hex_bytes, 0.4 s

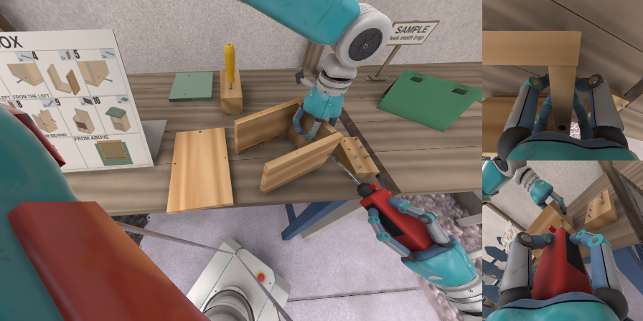R 284 316 106, -44 -2 90, 0 100 2, 34, tips 0 -24 122, 22 0 122, 0 23 122, -25 0 122. L 179 310 309, -2 100 1, 30 0 95, 17, tips 0 16 121, 14 0 122, 0 -14 122, -18 0 122. Base. Head 35 55. Camera 1225, 0 82 57, 100 0 0

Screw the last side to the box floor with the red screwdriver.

801800826800800800D87800800800800800800800800800800800800800800800800800800FBE800800800800800800800800800800800800800800800800800
